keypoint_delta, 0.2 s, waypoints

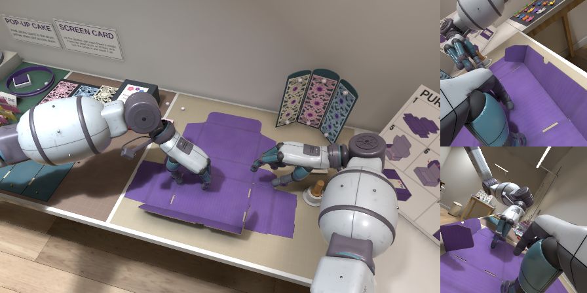R 147 681 463, -55 83 6, -80 -55 23, 35, tips 21 20 153, 22 96 154, 8 55 93. L -59 723 461, 1 100 0, -96 1 26, 32, tips 22 -22 153, 21 -95 154, 9 -54 92. Base. Camera 745, 2 77 63, 100 -3 0

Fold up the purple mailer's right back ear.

R517503530508501487512512488t500500500i500500500m500500500 L498516501494499500502500498t500501500i500500500m500500499 B500500500
